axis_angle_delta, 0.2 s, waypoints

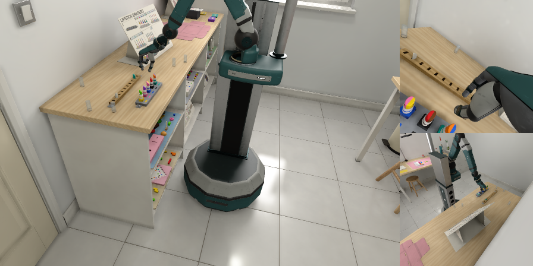R 142 -486 899, 12 -4 -99, -3 -100 3, 13, tips 16 28 125, 15 66 125, 7 44 74. Base. Camera 1373 57 1526, -77 -14 -62, -23 97 6

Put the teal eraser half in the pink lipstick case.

position: -1.5 -5.0 0.1; rotation: 0.51 0.84 0.20 2.6; gripper: 1.2; thumb: 0.0 0.0 0.0; index: 0.0 0.0 0.0; middle: 0.0 0.0 0.0
base: 0.0 0.0 0.0
